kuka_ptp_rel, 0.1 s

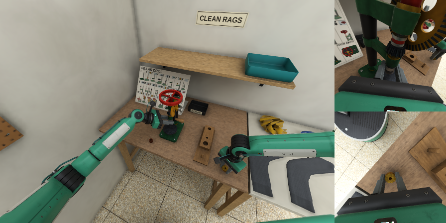R joints 86 66 -124 123 -115 60 -50, 405 -329 31, 0 0 -100, 91 42 0, 29. L joints 43 17 -49 79 87 -49 -52, 668 -73 134, 18 -89 -41, -98 -20 0, 27. Torso joints 674. Head -5 42. Camera 138 -9 692, 74 -6 -67, -9 -100 0

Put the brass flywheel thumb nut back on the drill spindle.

R: PTP_REL {A1 2.23, A2 0.37, A3 1.14, A4 1.38, A5 2.36, A6 2.26, A7 -2.63}
R: GRIP(0.2)
L: PTP_REL {A1 0.02, A2 0.01, A3 0.00, A4 0.03, A5 -0.01, A6 -0.01, A7 0.05}
L: GRIP(0.0)
